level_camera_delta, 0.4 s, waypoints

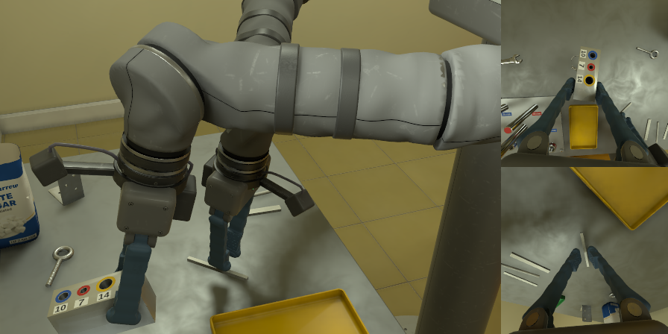R -38 550 617, -15 98 8, -44 0 -90, 15. L -134 445 438, -26 97 -4, -11 1 99, 40. Camera 588, 0 55 84, 100 0 0

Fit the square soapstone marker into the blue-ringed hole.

R500524500500500500500 L500498500500500501490
